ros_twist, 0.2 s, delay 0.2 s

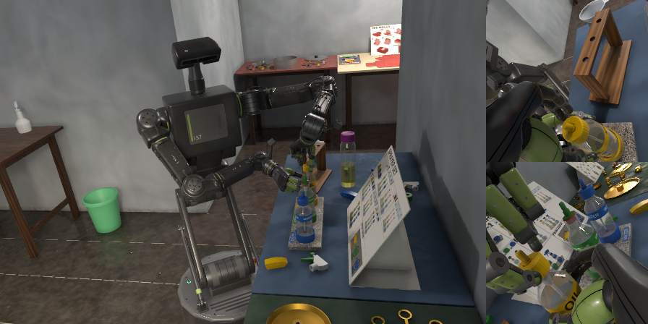R 380 294 910, 42 84 -34, 90 -45 1, 47, tips 15 14 124, 25 76 125, 6 76 125, -10 43 56, -22 42 51. L 382 297 984, 0 0 -100, 100 -3 0, 51, tips 15 -14 124, 23 -80 125, 6 -79 125, -10 -40 63, -21 -39 57. Base. Camera 1625 -309 1642, -88 25 -41, 33 94 -11

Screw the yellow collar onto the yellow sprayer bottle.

right_twist: {linear: {x: 0.001, y: 0.002, z: -0.001}, angular: {x: 0.00, y: 0.00, z: 0.00}}
right_gripper: {position: 0.032}
right_thumb: {thumb_x: 0.000, thumb_y: 0.000, thumb_z: 0.000}
right_index: {index_x: 0.000, index_y: 0.000, index_z: 0.000}
right_middle: {middle_x: 0.000, middle_y: 0.000, middle_z: 0.000}
right_ring: {ring_x: 0.000, ring_y: 0.000, ring_z: 0.000}
right_little: {little_x: 0.000, little_y: 0.000, little_z: 0.000}
left_twist: {linear: {x: 0.001, y: 0.008, z: -0.010}, angular: {x: 0.02, y: -0.03, z: 2.10}}
left_gripper: {position: 0.051}
left_thumb: {thumb_x: 0.000, thumb_y: 0.000, thumb_z: 0.000}
left_index: {index_x: 0.000, index_y: 0.000, index_z: 0.000}
left_middle: {middle_x: 0.000, middle_y: 0.000, middle_z: 0.000}
left_ring: {ring_x: 0.000, ring_y: 0.000, ring_z: 0.007}
left_little: {little_x: 0.000, little_y: 0.000, little_z: 0.000}
cmd_vel: {linear: {x: 0.000, y: 0.000}, angular: {z: 0.00}}
